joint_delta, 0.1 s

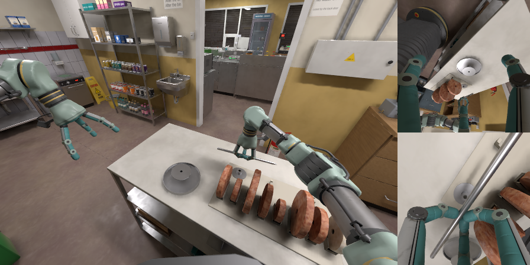R joints 71 27 -57 62 108 -126 -82, 628 -255 129, 1 0 -100, -90 43 -1, 6, tips 0 -18 133, 6 4 132, -6 4 132. L joints 109 53 -98 70 -99 115 22, 545 351 332, -1 -37 -93, 76 60 -25, 142, tips 0 82 147, 71 -41 147, -71 -41 147. Torso joints 436. Base. Camera 116 -3 649, 82 -4 -57, -5 -100 0

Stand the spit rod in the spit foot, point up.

R519474496513533461430494t500507495i491494492m509494491 L500500500501500500500500 B500500500
